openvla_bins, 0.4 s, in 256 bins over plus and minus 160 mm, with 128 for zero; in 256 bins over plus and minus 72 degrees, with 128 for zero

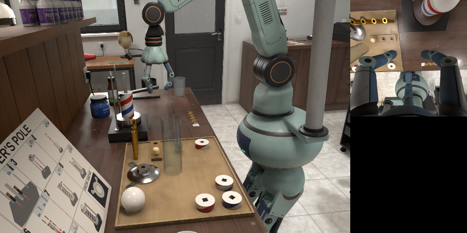R -72 -110 997, 1 92 39, 44 -35 82, 60, tips 0 -38 147, 33 19 146, -33 19 147. Base. Camera 494, -3 -92 -39

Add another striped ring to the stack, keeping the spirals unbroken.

177 164 85 127 98 115 108 128 128 128 128 128 128 128 128 128 128 128 128
